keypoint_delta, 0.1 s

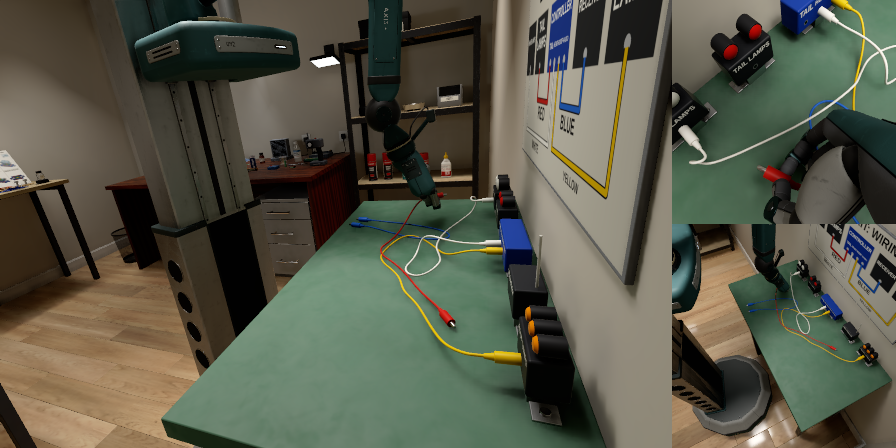R 208 242 791, 46 69 56, 3 62 -78, 0, tips 18 38 106, 18 58 108, 7 45 63. Base. Camera 298, -4 33 94, 99 12 0

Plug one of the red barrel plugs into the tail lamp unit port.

R507503456520500483513501484t503518488i504482488m500500500 B500500500
